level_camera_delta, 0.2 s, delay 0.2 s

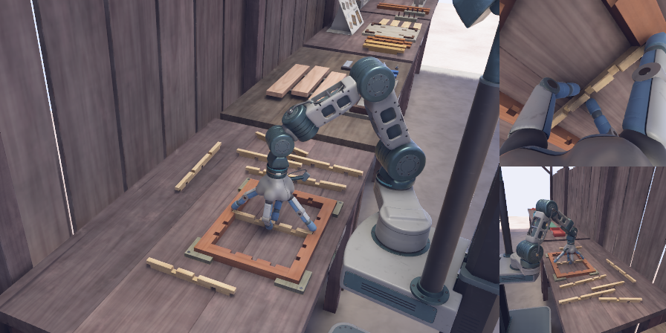R 102 850 1152, -1 100 -2, -38 -3 -92, 23, tips 0 -20 156, 123 0 139, 0 22 157, -122 0 139. Base. Camera 876, 2 50 86, 100 -4 0

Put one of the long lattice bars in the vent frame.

R509459535500499500507t500496500i501500499m500503500r498500499 B500500500
